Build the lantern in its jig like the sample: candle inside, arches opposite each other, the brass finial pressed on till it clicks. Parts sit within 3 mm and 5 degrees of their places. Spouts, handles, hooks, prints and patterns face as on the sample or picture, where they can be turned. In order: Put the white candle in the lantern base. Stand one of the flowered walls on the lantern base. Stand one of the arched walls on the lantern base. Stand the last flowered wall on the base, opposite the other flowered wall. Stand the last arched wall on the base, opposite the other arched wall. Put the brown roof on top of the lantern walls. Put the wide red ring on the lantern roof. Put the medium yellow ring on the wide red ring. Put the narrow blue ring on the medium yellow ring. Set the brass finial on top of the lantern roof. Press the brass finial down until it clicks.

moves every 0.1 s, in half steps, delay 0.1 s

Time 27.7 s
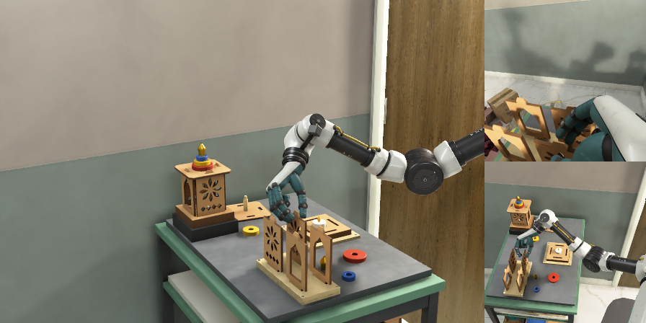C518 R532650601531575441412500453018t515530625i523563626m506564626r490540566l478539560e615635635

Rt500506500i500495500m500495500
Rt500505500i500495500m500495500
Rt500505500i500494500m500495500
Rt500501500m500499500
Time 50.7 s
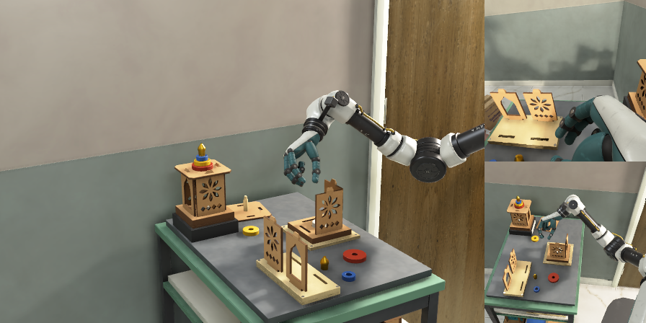C518 R540639632521574436405500469021t515529624i524565626m506565625r490540566l478539559e627637664

R467502456
R481502475500504500500
R493500488
hold
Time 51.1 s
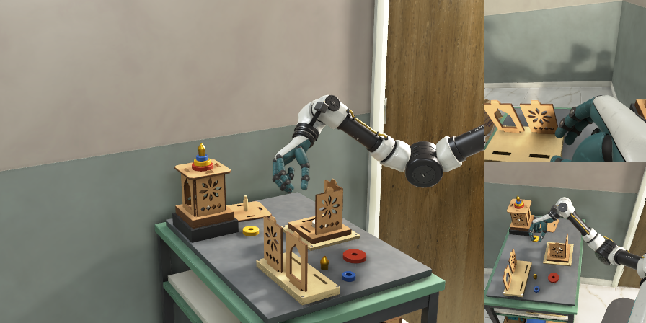C518 R534640625519574436404500472021t515529624i524565626m506565625r490540566l478539559e621637653

hold
hold
hold
B499496505
B498488516
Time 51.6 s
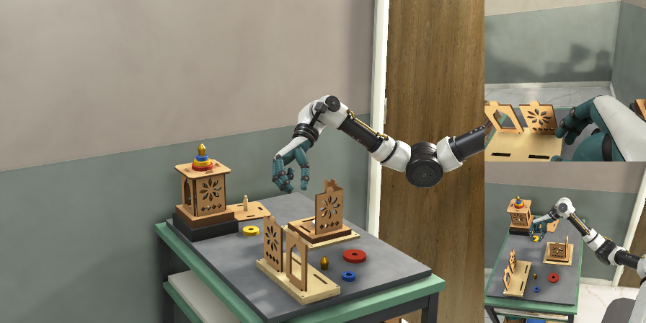C518 R534640625519574436404500472021t515529624i524565626m506565625r490540566l478539559e621637653

B496477529
B494467541
B493460549
B493459551
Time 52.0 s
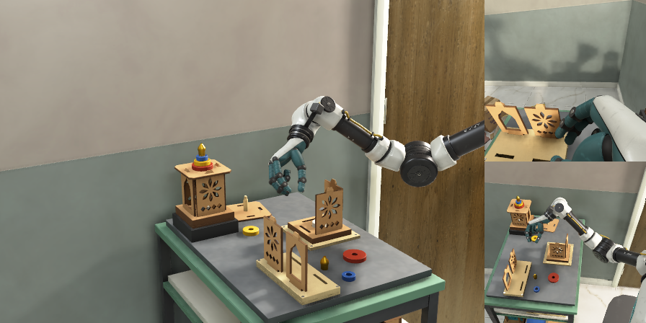C518 R531640620523574438406500465021t515529624i524565626m506565625r490540566l478539559e616637656

B493460550
B494466544
B496474534
B498484520
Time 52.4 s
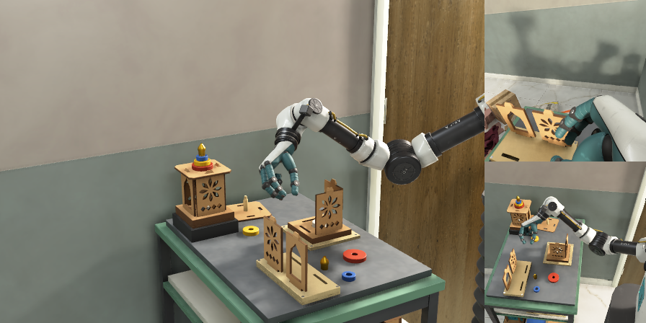C518 R527640615532574441412500452021t515529624i524565626m506565625r490540566l478539559e606637660

hold
hold
hold
hold
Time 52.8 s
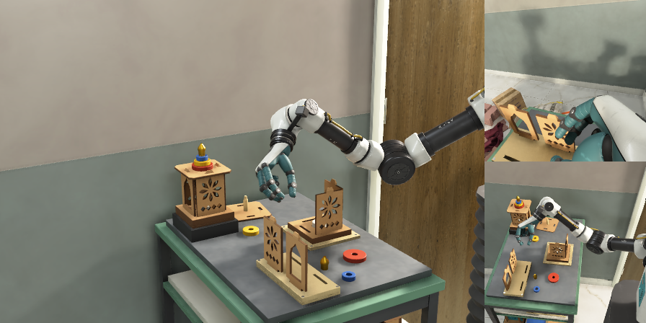C518 R526640612534574443414500449021t515529624i524565626m506565625r490540566l478539559e604637661

hold
hold
hold
hold
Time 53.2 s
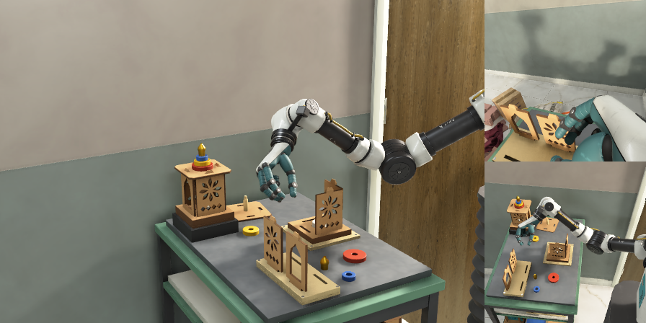C518 R526640612534574442414500449021t515529624i524565626m506565625r490540566l478539559e604637661

hold
R502484497
R501474496
R492462480500502500500
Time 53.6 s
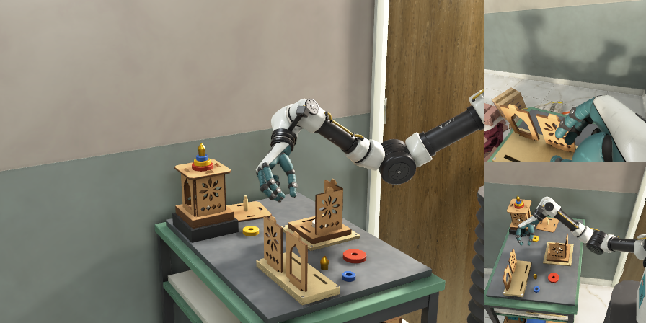C518 R526640612534574443414500449021t515529624i524565626m506565625r490540566l478539559e604637661

R482464459
R470482434500506500500
R463508422502508501500
R468538426502508501500
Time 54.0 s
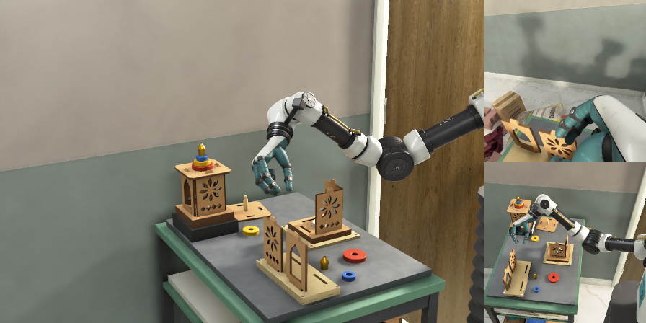C518 R523634605534574442413500450021t515529624i524565626m506565625r490540566l478539559e600632654

R481556442
R494562467500504500500
R500556486
R502536497
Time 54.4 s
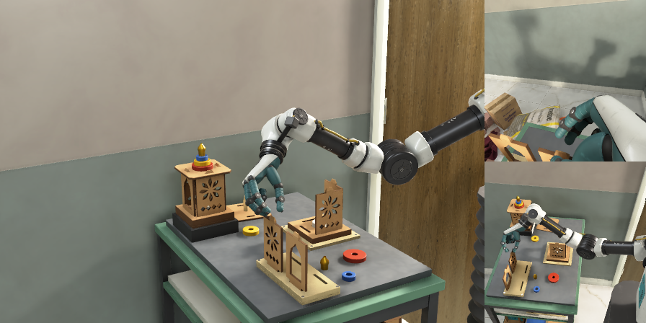C518 R517644594532574441412501453021t515529624i524565626m506565625r490540566l478539559e600632644

R503518499
hold
hold
hold
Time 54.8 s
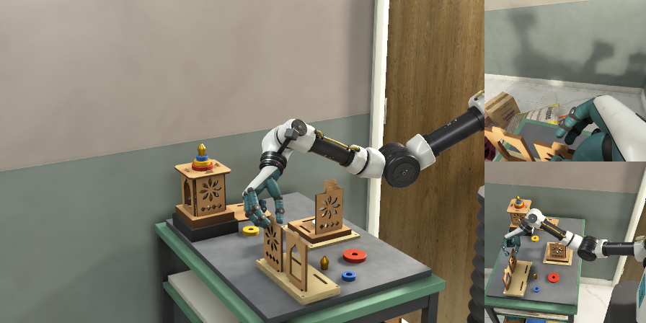C518 R517650594531574441411500454021t515529624i524565626m506565625r490540566l478539559e601634644

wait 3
R504496501
hold
hold
R503496499
hold
Rt500505500i500493500m500495500
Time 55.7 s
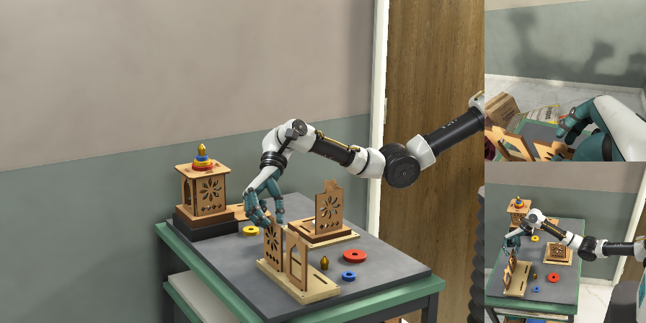C518 R517650594531574441411500454021t515529624i524565626m506565625r490540566l478539559e601634644

hold
Rt500505500i500493499m500495500
Rt500505500i500493499m500495500
Rt500505500i500494500m501495500
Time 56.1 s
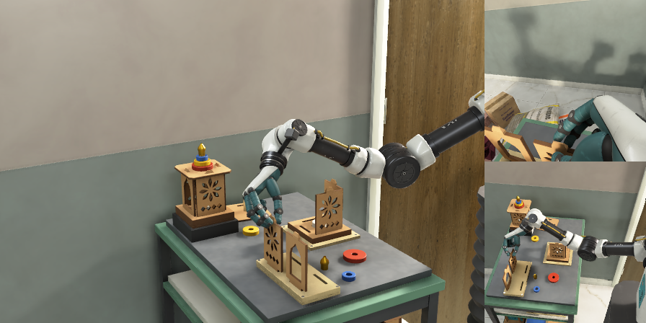C518 R517650594531574441411500454009t515534625i524557625m506559625r490540566l478539559e601634644

Rt500505500i500495500m501495500
Rt500500499i499500500m500495500
Rt500505498i499496498m500499499
Rt501513496i498493498m499496498r500500498l501501499
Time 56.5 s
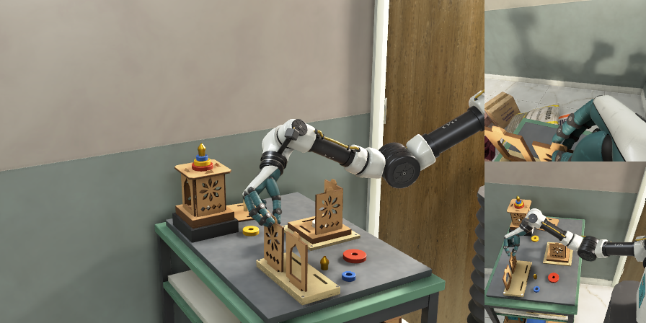C518 R517649594531574441411500454004t515535625i524554626m507554626r490540566l478539559e601634644

Rt502521493i498490497m499494496r500500497l501501497
Rt502522492i497489496m499492495
R503490499i497488495m499491495r500500497l500500498
R503482499r500500497l500500498
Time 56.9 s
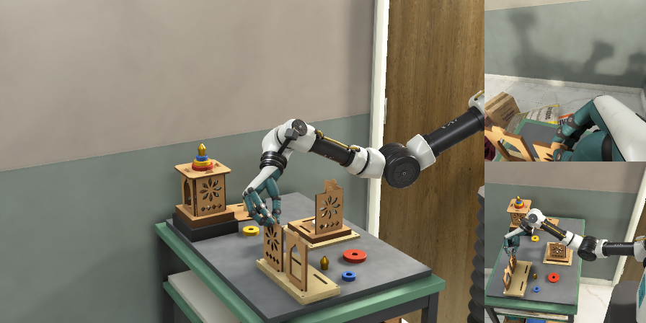C518 R517650594531574441411500454001t515538624i524553626m506554625r490540563l479540556e601634644

R503466499l500501498
R504454498r500500497l501501498
R504442498
R503440499r500501497l500501498
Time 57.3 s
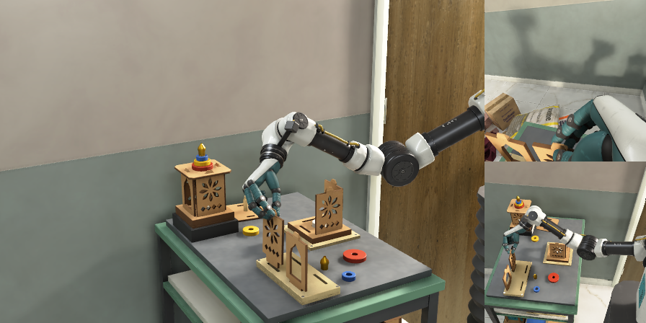C518 R517644594531574441411500454001t515538624i525552626m505554625r491540560l479540554e600633644

R503450499
R503464499
Rr499501498l500501499
R504488498
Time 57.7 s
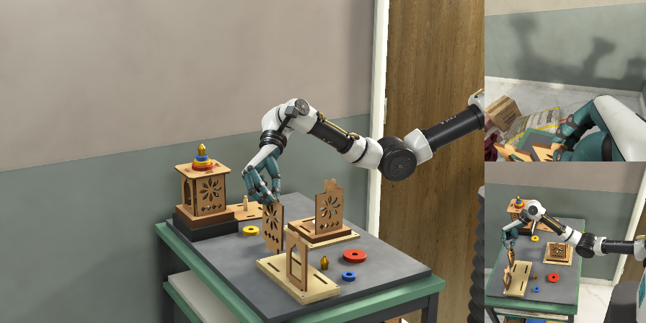C518 R517635594531574441411500454001t515538624i525552626m505554625r491541557l479541552e599629643

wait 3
Ri497490496r500498501l501498501
hold
Rr500498501
Rr500498501l501499501
Rr500498501
Rl501499502
hold
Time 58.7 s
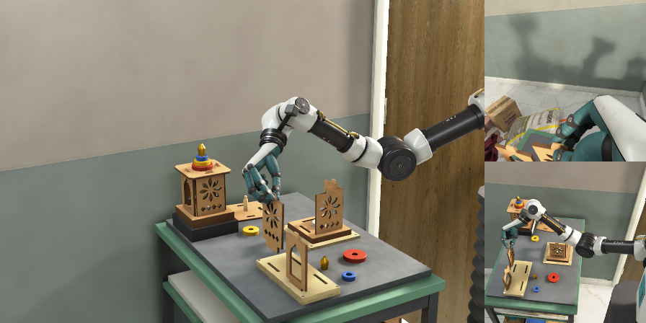C518 R517635594531574441411500454001t515538624i525552626m505554625r490538559l479539553e598629643

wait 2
R505498511500504500500
R509498523500510500500
R515498546500520500500
R519496561500526500500
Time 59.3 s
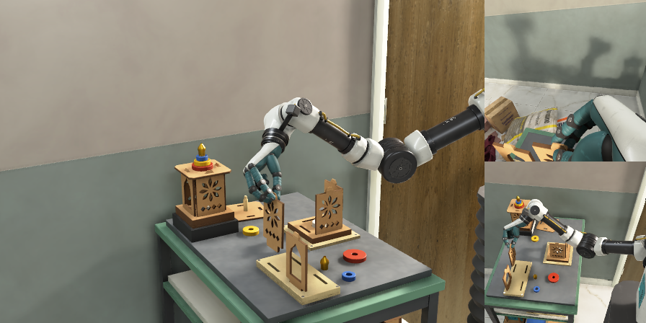C518 R518635596529574439409500458001t515538624i525552626m505554625r490538559l479539554e599631645

R525496570500534500500
R528494569500538500500
R531494565500542500500
R530492559500542500500
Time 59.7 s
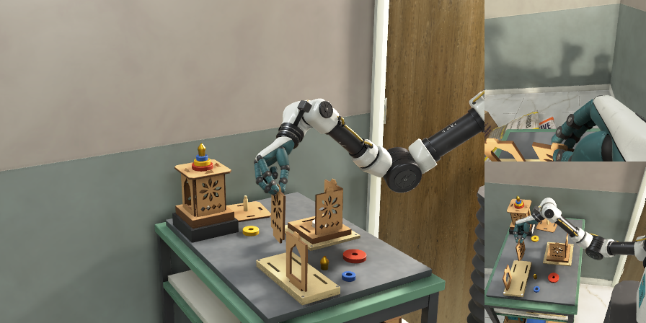C518 R522635610514574435402500480001t515538624i525552626m505554625r490538559l479539554e606641656

R529494553498540499500
R527492550498540499500
R526494547498542499500
R528494545501542498500
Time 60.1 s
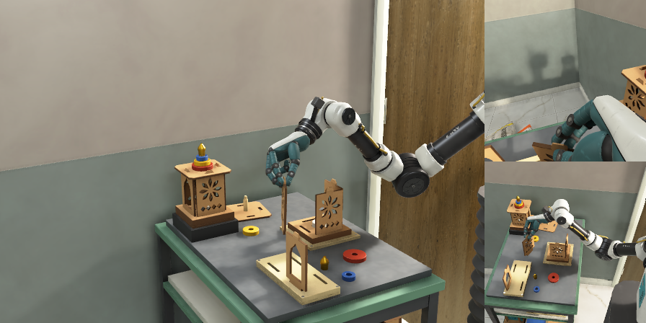C518 R526634620495574432400501507001t515538624i525552626m505554625r490538559l479539554e614649666

R529494543501542498500
R527494542500542500500
R528496541500542500500
R530496542500542500500
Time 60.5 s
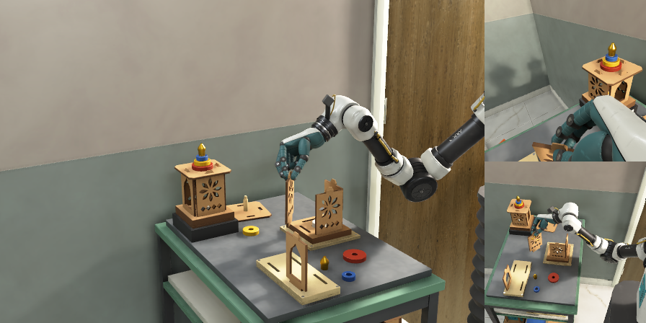C518 R530634629477574436406501535001t515538624i525552626m505554625r490538559l479539554e621653669

R530496542498540499500
R530498542498540499500
R530500542500542500500
R530500545501542498500
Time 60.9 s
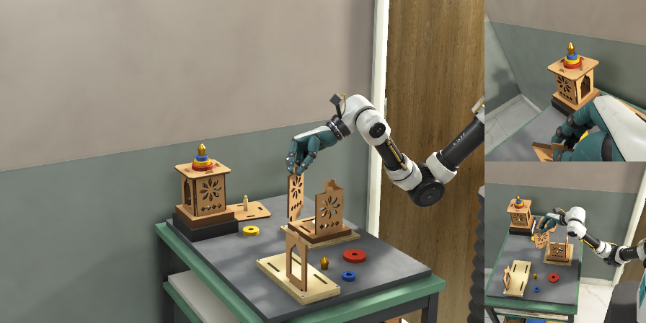C518 R535634638461573444419502559001t515538624i525552626m505554625r490538559l479539554e626657669

R534502547501542498500
R533506551500542500500
R537514556500542500500
R538520562500540500500
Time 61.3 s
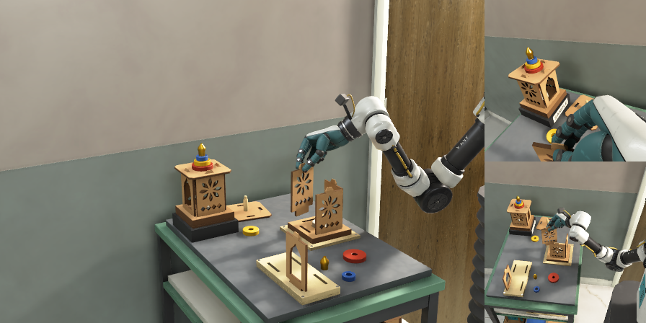C518 R541635648447573457439502580001t515538624i525552626m505554625r490538559l479539554e630661667

R536528558500534500500
R530532549500526500500
R519528529500516500500
R510518514500508500500
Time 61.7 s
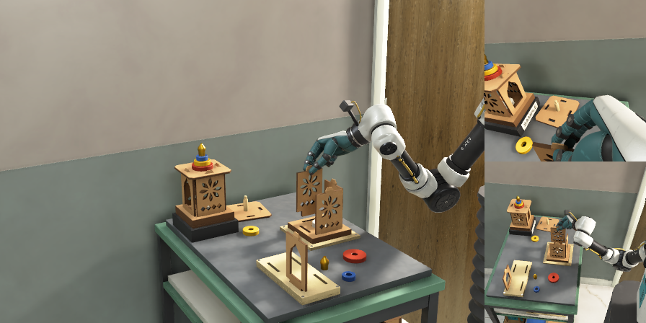C518 R547641659439573469458502590001t515538624i525552626m505554625r490538559l479539554e637663673

R503508502
hold
R501498498501500498500
hold
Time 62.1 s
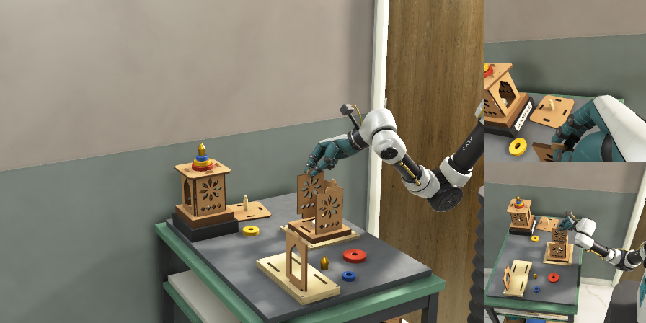C518 R547643660438573471459503591001t515538624i525552626m505554625r490538559l479539554e640664675

hold
R502498497
R502502497
R501506496
R502508497
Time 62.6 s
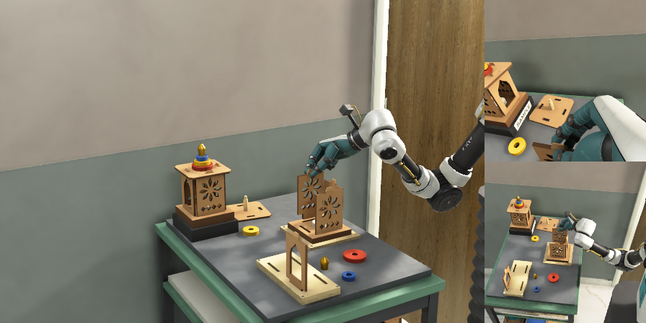C518 R547644660439573471459503591001t515538624i525552626m505554625r490538559l479539554e640664675

R502510497
R503510499
R501510498
R501510498
